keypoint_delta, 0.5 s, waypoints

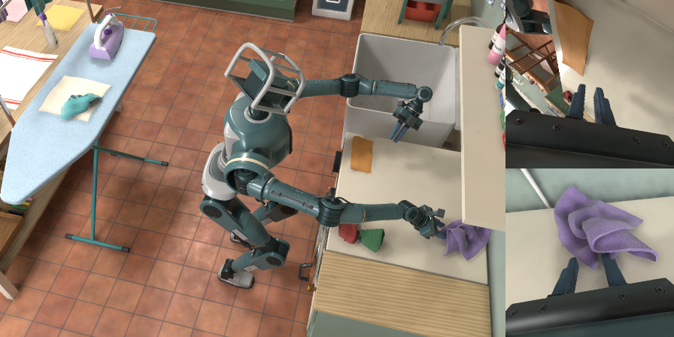R 710 1585 945, 78 62 -1, -1 -1 -100, 40. L 586 1521 1343, -52 68 -52, 84 50 -19, 16. Base. Camera 2458, 0 79 61, 100 0 0

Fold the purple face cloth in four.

R509502501499500497498499497 L500500500 B500500500
